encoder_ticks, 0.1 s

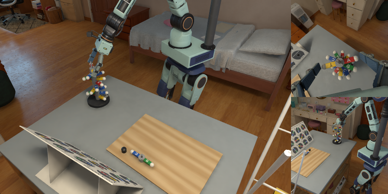R joints 1 23 2 114 136 -15 57, 616 -31 1062, 53 -15 -83, -26 -97 1, 138. Torso joints 433. Base. Camera 892 942 1641, -42 -66 -63, -84 55 -2
2056,2309,2076,3342,3592,1880,2691,138,433,0,0,2048

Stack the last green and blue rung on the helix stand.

2065,2300,2088,3343,3599,1871,2682,138,433,0,0,2048
